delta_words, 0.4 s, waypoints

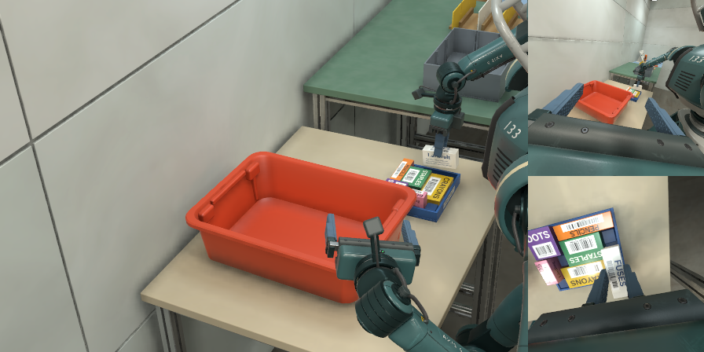R 383 1088 1763, -7 100 4, 48 0 88, 27. L 113 759 1010, 1 7 100, 99 16 -2, 110. Base. Camera 1193, -4 54 84, 100 7 0

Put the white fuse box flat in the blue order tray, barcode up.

R left 2 down 21 near 3 tipaway 0 close 13 L right 0 B500500500
